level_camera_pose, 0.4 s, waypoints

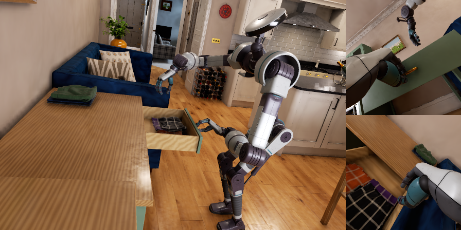R 16 506 1788, 6 100 0, -91 6 -41, 31, tips 21 32 153, 30 83 154, 6 83 154. L 286 709 1672, -89 43 -14, 43 90 7, 5, tips 22 -49 154, 30 -75 155, 6 -75 155. Base. Camera 1436, 5 35 93, 99 -15 0
R504627697506600500409506459031t500500500i500500500m500500500 L571677668411543486543590507005t500500500i500500500m500500500 B500500500

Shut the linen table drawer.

R504626697506600500409506459030i500501500 L572677668411543486543590507000t504466483i499524490m500514494
